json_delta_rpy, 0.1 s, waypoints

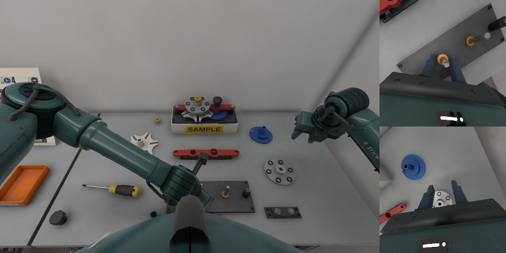R 492 -384 118, 31 -11 -94, -32 -95 1, 42. L 333 -29 33, 28 -26 -92, -70 -72 -1, 36. Base. Head 0 46. Camera 110 0 564, 70 0 -72, 0 -100 0

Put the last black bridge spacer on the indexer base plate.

{"right": {"position": {"x": -0.1, "y": 0.4, "z": 0.4}, "rotation": {"roll": 0.0, "pitch": 0.0, "yaw": 0.4}}, "left": {"position": {"x": 0.9, "y": -0.9, "z": 57.8}, "rotation": {"roll": 0.0, "pitch": 0.2, "yaw": 0.5}}, "base": {"forward": 0.4, "left": 0.3, "turn_left": 0.0}, "head": {"pan": 1.0, "tilt": -0.9}}
